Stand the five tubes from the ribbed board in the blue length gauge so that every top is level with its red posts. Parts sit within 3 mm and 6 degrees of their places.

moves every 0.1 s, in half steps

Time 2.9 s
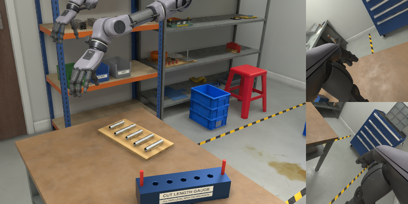C523 R396580631500600500442500419096t515488623i526605624m505606625r484606622l460602603e438497719 L435598511500600500558500581096t515512623i526395624m505394625r484394622l460398603e521523564

B478519420
B479518423
B480518428
B481517432
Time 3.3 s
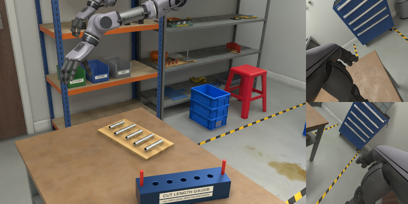C523 R411580665500600500425500434096t515488623i526605624m505606625r484606622l460602603e473497741 L423598539500600500575500566096t515512623i526395624m505394625r484394622l460398603e518524571

B482516433
B484515439
B485514444
B486512450
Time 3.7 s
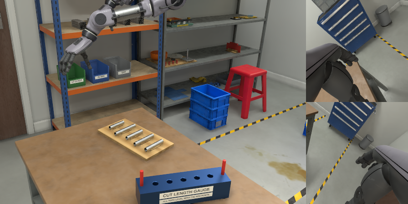C523 R429581688500600500414500449096t515488623i526605624m505606625r484606622l460602603e504497752 L417598563500600500586500551096t515512623i526395624m505394625r484394622l460398603e517524577

B487511453
B488510458
B490508465
B492507471
